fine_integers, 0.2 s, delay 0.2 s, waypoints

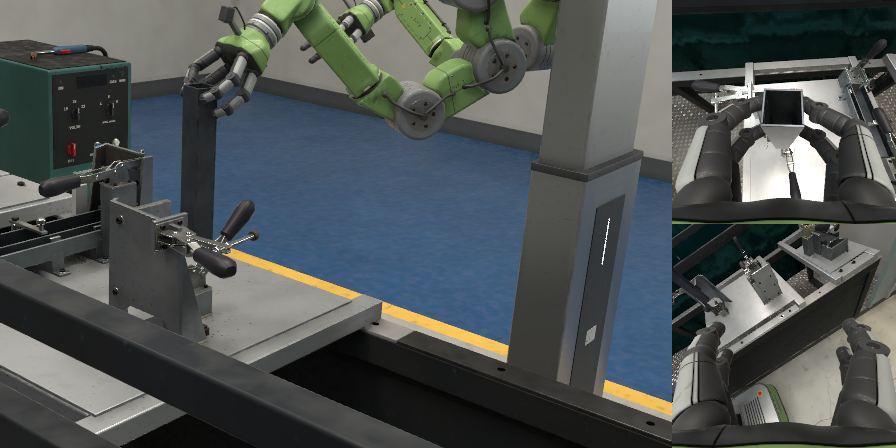R 608 -77 1104, 23 82 -53, 85 -43 -30, 126, tips 18 -74 147, 18 74 147, -18 74 147, -18 -74 147. L 294 644 1115, 10 76 -64, 99 -12 0, 33, tips 18 23 146, 18 -26 146, -18 -26 146, -18 23 146. Camera -840 1809 1442, 56 -77 -31, -79 -60 7
60781,-7704,110439,-20121,-10175,-8458,12610,1842,-7382,14668,1842,7362,14674,-1842,7362,14674,-1842,-7363,14674,29375,64390,111489,-18227,-16121,-8533,3285,1836,2288,14610,1842,-2597,14636,-1842,-2601,14631,-1842,2297,14598

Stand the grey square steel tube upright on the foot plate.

60750,-7807,110428,-20108,-10176,-8474,12610,1842,-7381,14669,1842,7362,14674,-1842,7362,14674,-1842,-7362,14674,26865,68011,111689,-17132,-16939,-8006,1800,1843,-1084,12890,1842,2275,11822,-1842,2259,11823,-1842,-2156,11919
